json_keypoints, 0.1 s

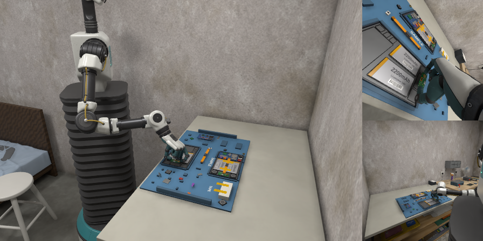R 364 -464 25, -10 -18 -98, 87 -49 0, 26, tips 16 19 107, 16 74 107, 6 45 63, -10 42 56, -22 41 51. Base. Camera 225 -1459 682, 15 90 -40, 99 -16 0
{"arm": {"points": [376.1, -442.6, 142.5, 343.8, -453.2, 25.2, 383.8, -475.4, 25.1], "thumb": [16.4, 18.7, 106.9], "index": [16.4, 74.3, 107.4], "middle": [6.1, 44.7, 62.8], "ring": [-10.0, 42.3, 56.2], "little": [-21.7, 41.4, 50.7]}, "base": [0.0, 0.0, 0.000]}

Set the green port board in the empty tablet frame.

{"arm": {"points": [376.5, -440.6, 140.6, 350.4, -455.2, 23.4, 377.1, -470.4, 23.3], "thumb": [16.6, 26.0, 104.8], "index": [17.4, 65.6, 104.5], "ring": [-10.4, 41.7, 56.8], "little": [-21.4, 41.5, 50.7]}, "base": [-0.2, 0.0, 0.000]}
